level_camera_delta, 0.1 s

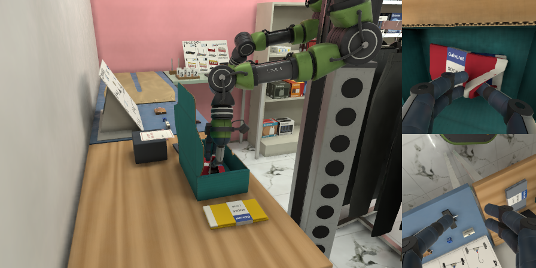R 97 322 1189, -35 91 -24, 3 -25 -97, 44, tips 0 -31 146, 12 30 147, -12 30 147. L 36 392 730, -15 95 27, 18 29 -94, 8, tips 0 14 146, 12 -10 146, -12 -12 146. Base. Camera 464, 0 39 92, 100 0 0

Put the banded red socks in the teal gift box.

R500500500500500500501t500500500i500500500m500500500 L500516495500499498492t500488495i500510496m500507497 B500500500
